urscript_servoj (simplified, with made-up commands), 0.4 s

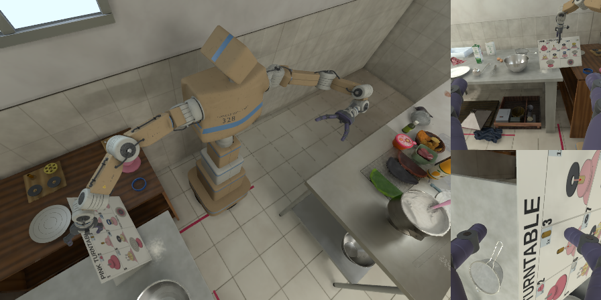R joints -39 110 -17 46 -41 25 -17, 207 -871 256, 2 -42 -91, -4 90 -42, 86, tips 0 -52 146, 0 51 147. L joints 83 60 -61 66 -76 70 121, 436 289 499, 7 -99 -7, -100 -7 -5, 126, tips 0 75 146, 0 -74 147. Torso joints 629. Base. Camera 617 -505 1235, -40 34 -85, 56 83 7
right: servoj([-0.6831, 1.9230, -0.2905, 0.8080, -0.7095, 0.4449, -0.2931])
right: rq_move(82)
right: set_thumb([0.000, -0.052, 0.146])
right: set_index([0.000, 0.051, 0.147])
left: servoj([1.4539, 1.0555, -1.0651, 1.1475, -1.3195, 1.2291, 2.1037])
left: rq_move(0)
left: set_thumb([0.000, 0.075, 0.146])
left: set_index([0.000, -0.074, 0.147])
set_torso([0.629])
set_base([0.000, 0.000, 0.0000])

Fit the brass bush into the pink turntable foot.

right: servoj([-0.2409, 1.9632, -0.6097, 0.9202, -0.8269, 0.4180, -0.5830])
right: rq_move(80)
right: set_index([0.000, 0.052, 0.147])
left: servoj([1.4521, 1.0565, -1.0616, 1.1495, -1.3202, 1.2277, 2.1044])
set_base([0.000, 0.000, -0.0001])
